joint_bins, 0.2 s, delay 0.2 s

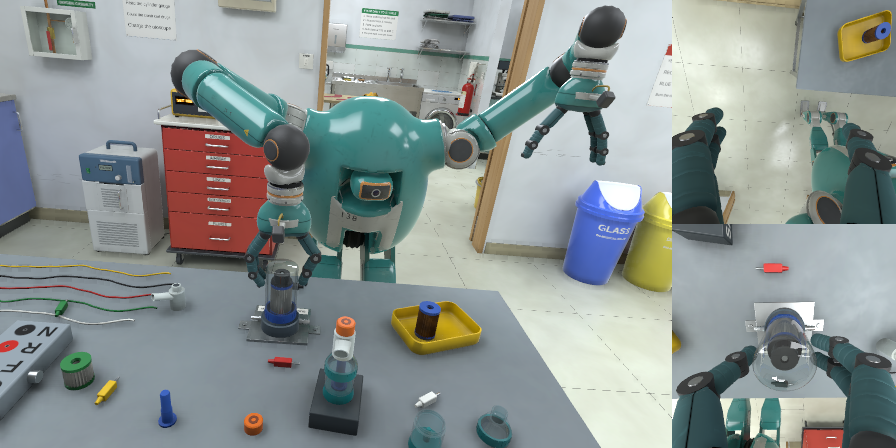R joints 138 64 -112 93 115 -72 138, 550 -191 113, 1 0 -100, 1 -100 0, 58, tips 0 -38 145, 12 37 146, -12 38 146. L joints 34 134 16 100 -44 101 -62, 376 357 338, 0 0 -100, 0 -100 0, 126, tips 0 75 145, 12 -74 147, -12 -74 147. Torso joints 385. Base. Camera 1200 -143 500, -92 5 -39, 2 100 8

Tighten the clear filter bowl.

123 129 136 128 125 123 42 132 128 128 128 128 128 128 128 128 128 129 128 128 127 128 129 128 255 128 128 128 128 128 128 128 128 128 127 128 128 128
